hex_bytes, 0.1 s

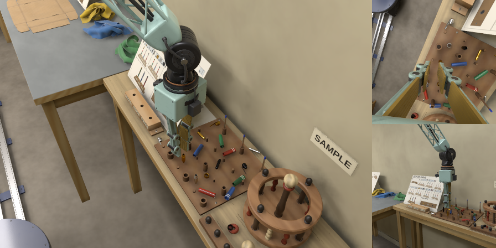R -20 766 667, -2 100 -1, 69 3 72, 21. Camera 869, 0 71 71, 100 0 0

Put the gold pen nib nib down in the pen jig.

7F583F82F8027FE828E0E
